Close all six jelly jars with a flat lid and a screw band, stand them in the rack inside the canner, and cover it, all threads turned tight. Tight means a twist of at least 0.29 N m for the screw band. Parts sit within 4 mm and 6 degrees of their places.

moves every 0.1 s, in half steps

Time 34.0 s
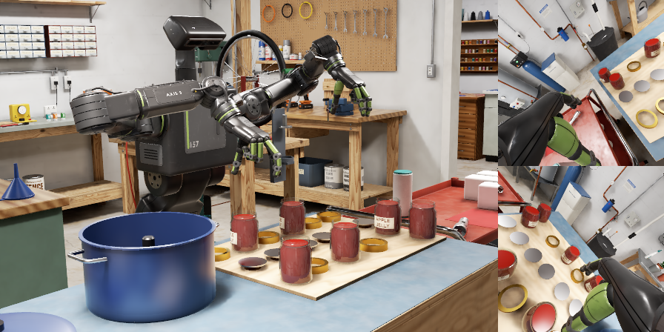C509 R502568641501600497590498456096t515489623i524604625m506604625r490541566l478539559e409528621 L576543745500600499427501569096t515512623i524395624m506394625r490460569l479462561e547522833

L513504507494496504500r500500498
L517508507490494507500l500499499e504530504
L523514506489492509500r500500498e506540504
L526518502487490511500e512550499
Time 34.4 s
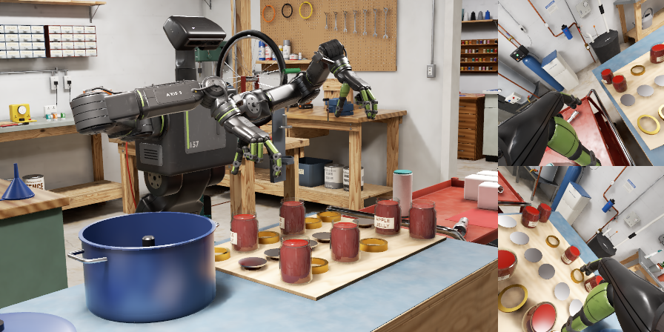C509 R502568641501600497590498456096t515489623i524604625m506604625r490541566l478539559e409528621 L581545746494599491424501565096t515512623i524395624m506394625r490460567l479461560e549530833

L526526496485492513500e519558491
L527530486485494515500e519566485
L524534474485496515500e528568472
L519536458487498515500e531568460
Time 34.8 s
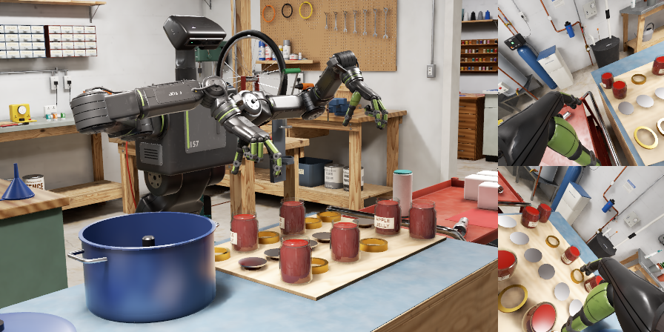C509 R502568641501600497590498456096t515489623i524604625m506604625r490541566l478539559e409528621 L586553741483596479421499562096t515512623i524395624m506394625r490460566l479461560e554544830

L512536441489502515500e536562445
L505532425491506515500e539556431
L495528412493510511500e538546423
L486520399497512508500e540532411
